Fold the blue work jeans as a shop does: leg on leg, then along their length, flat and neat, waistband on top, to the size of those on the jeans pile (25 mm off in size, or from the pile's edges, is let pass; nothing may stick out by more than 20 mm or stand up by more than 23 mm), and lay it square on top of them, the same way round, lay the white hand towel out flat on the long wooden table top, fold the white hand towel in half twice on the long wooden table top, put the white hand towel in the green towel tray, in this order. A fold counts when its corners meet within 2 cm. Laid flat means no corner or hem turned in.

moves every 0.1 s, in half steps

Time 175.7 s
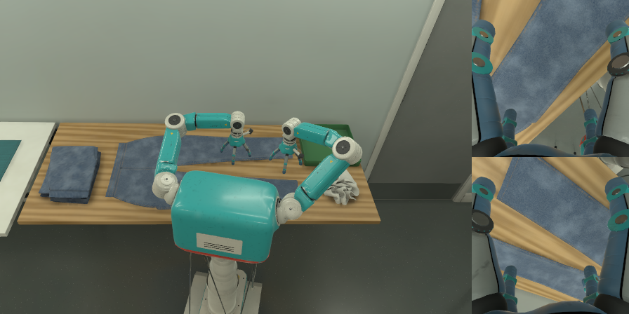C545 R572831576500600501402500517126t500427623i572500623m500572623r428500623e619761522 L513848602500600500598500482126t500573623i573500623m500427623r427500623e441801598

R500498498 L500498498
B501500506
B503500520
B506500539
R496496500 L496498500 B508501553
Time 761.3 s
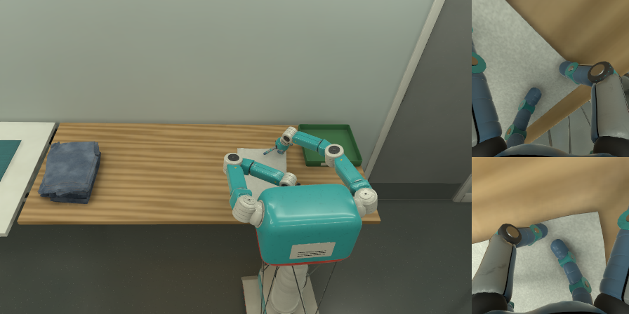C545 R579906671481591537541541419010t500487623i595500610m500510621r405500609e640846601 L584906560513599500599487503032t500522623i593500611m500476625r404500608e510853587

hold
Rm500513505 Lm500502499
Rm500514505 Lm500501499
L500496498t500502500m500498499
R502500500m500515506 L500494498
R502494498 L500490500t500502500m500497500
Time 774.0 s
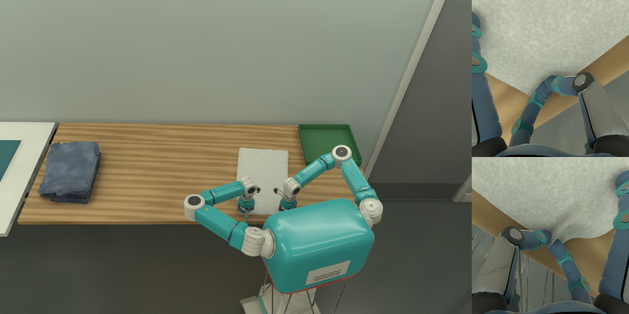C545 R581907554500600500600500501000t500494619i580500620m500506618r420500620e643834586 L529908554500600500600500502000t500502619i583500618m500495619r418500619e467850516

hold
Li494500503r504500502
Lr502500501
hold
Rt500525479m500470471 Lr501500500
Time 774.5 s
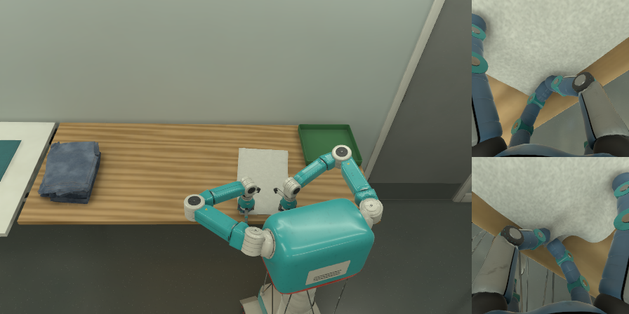C545 R581907554500600501600500501000t500492620i577500620m500504618r420500620e643834586 L529908554500600500600500502000t500502619i579500620m500495619r422500621e467850516

hold
L500498500500500500500
L500494500t500484486i501500500m500526478r496500498
R502504498 L500490498t500498498i510500494m500509495r487500493
L500486498t500512503i511500493m500491503r485500491
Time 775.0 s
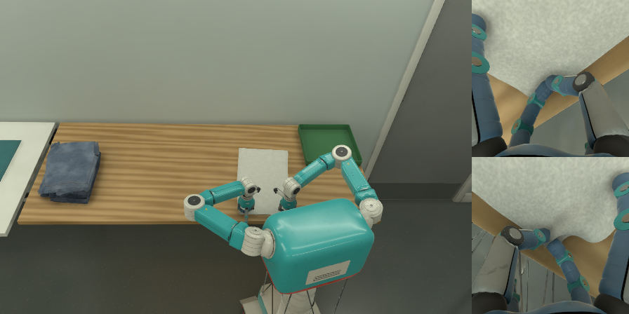C545 R581907554500600500600500501000t500492620i577500620m500504618r420500620e643834586 L529907554500600500600500502000t500503619i581500619m500495619r418500619e467850516

L500484498t500511504i511500493m500490504r486500490
L500488498t500515503i510500492m500484504r491500493
L500492498t500506502i508500494m500492503
L498494498t500510500m500489501
L496496500500500498500
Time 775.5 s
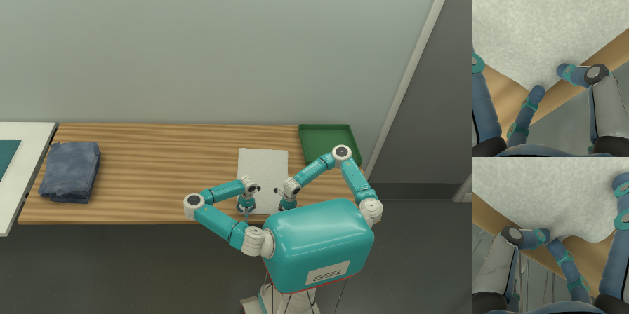C545 R581907554500600500600500501000t500492620i577500620m500504618r420500620e643834586 L528905554500600500600500502024t500519623i594500610m500481623r404500609e467849516

L494496501
L494496499500500498500t500502500
L494496499500500498500m500499500
L492498501
hold
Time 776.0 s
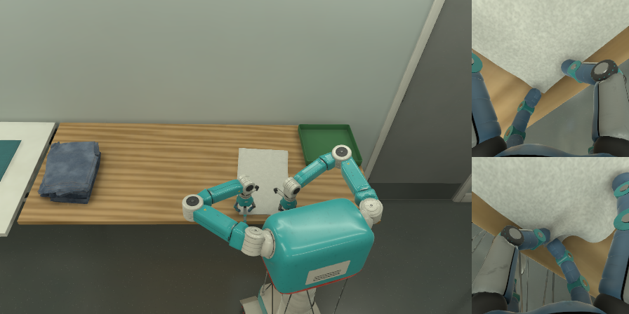C545 R581907554500600501600500501000t500492620i577500620m500504618r420500620e643834586 L527905554502600500600498502035t500524623i595500609m500476623r404500608e466848514

hold
hold
L506498497t500503500m500496500
L512498497500500498500
L516498496m500497500
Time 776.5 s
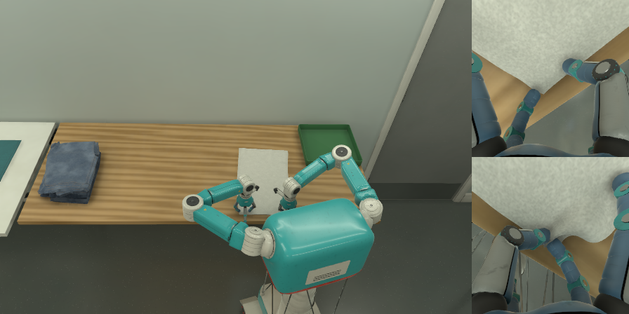C545 R581907554500600501600500501000t500492620i577500620m500504618r420500620e643834586 L527905554502600500600498502038t500526623i596500609m500474623r404500608e466849514

L516498496
L510498499
hold
hold
L500498498
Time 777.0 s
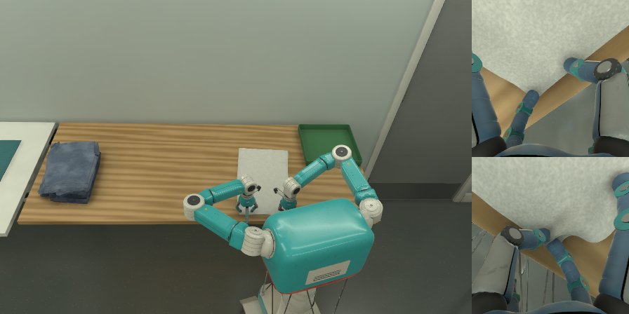C545 R581907554500600500600500501000t500492620i577500620m500504618r420500620e643834586 L530905554503600500600497502041t500527623i596500609m500472623r404500608e467849515

hold
L500502498
L500504500
L502504500
L502504498
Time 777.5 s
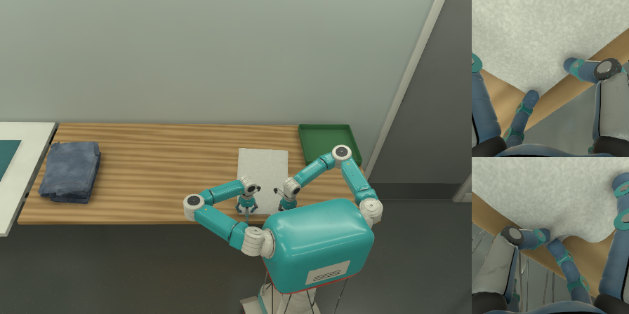C545 R581907554500600501600500501000t500492620i577500620m500504618r420500620e643834586 L529906554503600500600497502041t500527623i596500609m500472623r404500608e467850515

L500506498
L500506498
L500506500
L502506500
hold
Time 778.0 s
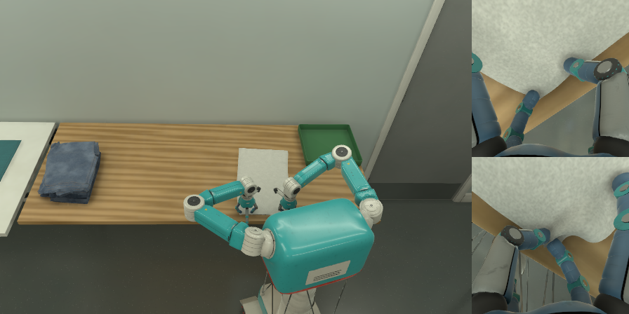C545 R581907554500600501600500501000t500492621i577500621m500504618r420500620e643834586 L530907554503600500600497502041t500527623i596500609m500473622r404500608e467850515

L500504498
hold
Lm500499501
Lt500501501
Lm500499502
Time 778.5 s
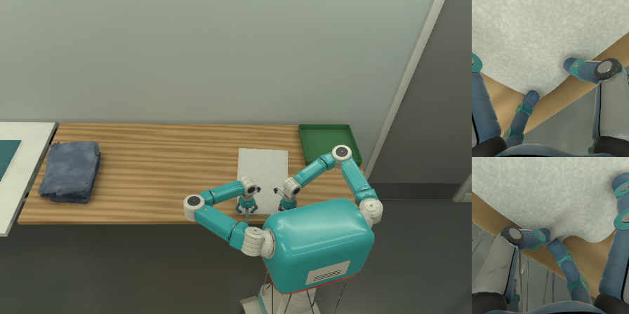C545 R581907554500600501600500501000t500492621i577500621m500504618r419500620e643834586 L530907554503600500600497502041t500527623i596500609m500473622r404500608e467850515

hold
hold
Lt500501500
hold
Lm500498501
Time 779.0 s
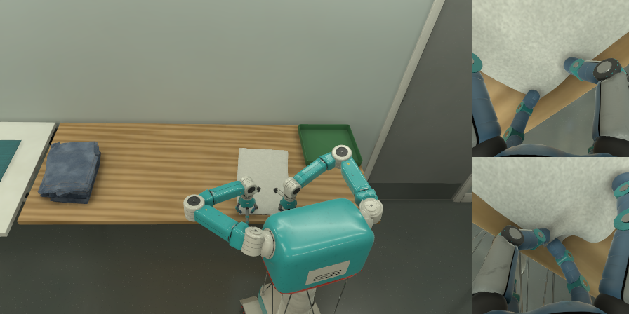C545 R581907554500600501600500501000t500492621i577500621m500504618r419500620e643834586 L529907554502600500600498502041t500528623i596500609m500473623r404500608e467850515

hold
Lt500499500m500500501
Lt500494498i499500500m500508498r501500501
L502504498t500489496i497500502m500515494r504500503
Lt500487495i495500504m500519492r505500504
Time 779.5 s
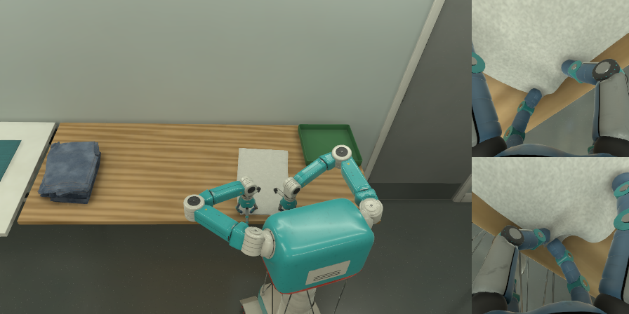C545 R581907554500600501600500501000t500492620i577500621m500504618r419500620e643834586 L530907554503600500600497502029t500522621i593500612m500479621r405500609e467850515

L502502500t500488496i495500504m500516493r505500504
L502502500t500492497i496500503m500511496r505500504
Lt500498500m500502501r505500504
L502502498t500502502i498500501m500497504r506500504
L502504498t500502503m500495504r506500504
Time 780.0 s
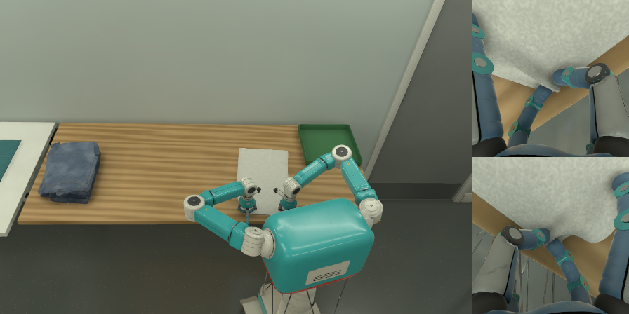C545 R581907554500600501600500501000t500492621i577500621m500504618r419500620e643834586 L530908554503600500600497502008t500513619i585500618m500492617r413500616e467851516

Lt500502503i501500499m500496503r505500503
L500504498i505500497m500497503
Li507500495m500497503r501500500
Lt500503503i504500497m500497503r498500499
Lt500505503i504500497m500494503r495500497
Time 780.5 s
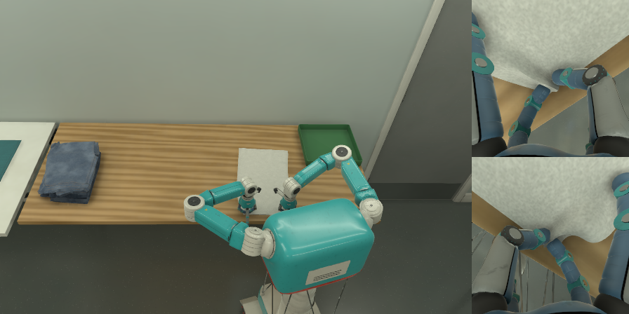C545 R581907554500600501600500501000t500492621i577500621m500504618r419500620e643834586 L530908554503600500600497502008t500512620i586500617m500490619r417500618e467851516

Lt500508503i508500494m500490503r490500493
L502504498t500510503m500488503r490500493
Lt500511504m500488504r491500493
Lt500511504m500488504
Li503500497m500490504
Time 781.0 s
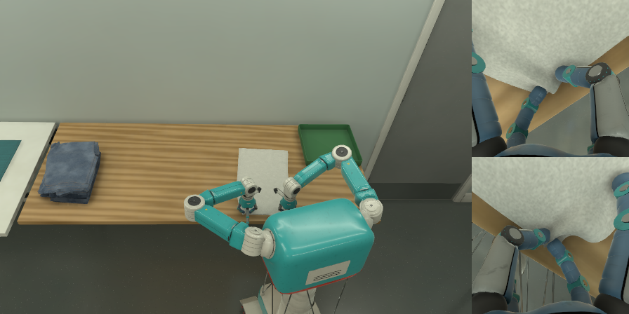C545 R581907554500600501600500501000t500492621i577500621m500504618r419500620e643834586 L530908554503600500600497502019t500517621i593500612m500484620r404500609e467851516

Li503500497m500490504
L500506498t500501501m500498501
L500504498t500495499i501500499m500506498r502500502
Lt500490496i499500501m500513494r505500504
Lt500490496i496500503m500514494r507500505
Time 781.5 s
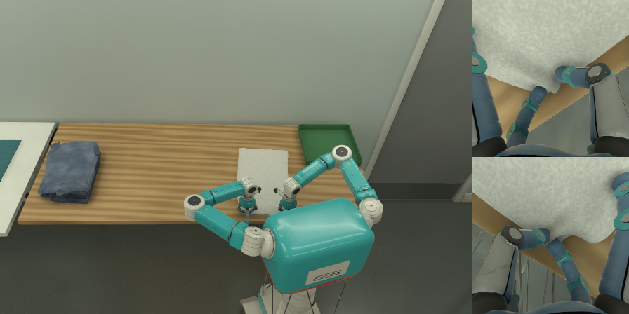C545 R581907554500600501600500501000t500492621i577500621m500504618r419500620e643834586 L530908554503600500600497502017t500516621i592500612m500485620r405500609e467851516

Lt500491496i496500503m500512494r506500504
L502502500i495500503r505500504
Lt500497499i495500503m500504499r506500504
Lt500499501i494500504m500501501
L500504498t500501501i494500503m500499502r506500504
